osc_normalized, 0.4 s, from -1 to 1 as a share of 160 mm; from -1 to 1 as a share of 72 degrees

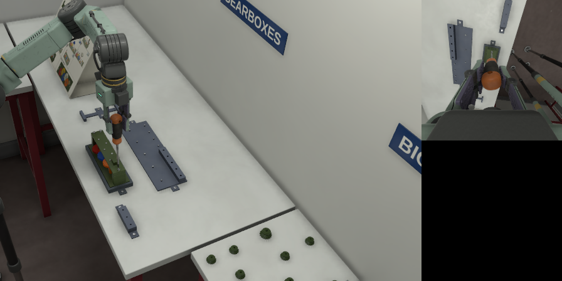R 377 -416 1051, 0 0 -100, -97 22 0, 31. Base. Camera -322 -1193 1921, 63 41 -66, 61 -79 9

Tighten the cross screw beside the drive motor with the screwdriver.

[0.002, -0.001, -0.008, 0.000, 0.000, 0.628, 0.97, 0.000, 0.000, 0.000]
